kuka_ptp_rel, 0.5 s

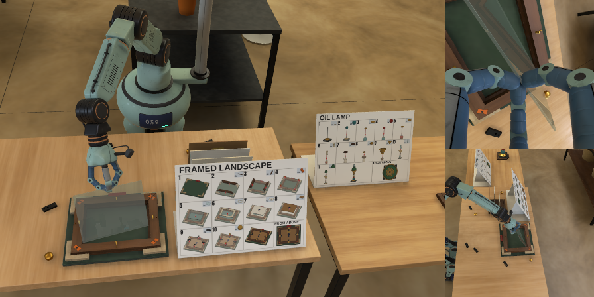R joints 21 33 77 28 41 8, 651 -179 159, 47 11 -88, 63 -73 25, 0, tips 0 -8 131, 9 5 133, -5 1 131. Torso joints 266. Base. Camera 1634 -71 1221, -72 18 -67, 17 98 8

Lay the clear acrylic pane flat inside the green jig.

PTP_REL {A1 -3.78, A2 0.88, A3 -1.21, A4 -9.03, A5 -4.95, A6 19.16}
GRIP(15.3)
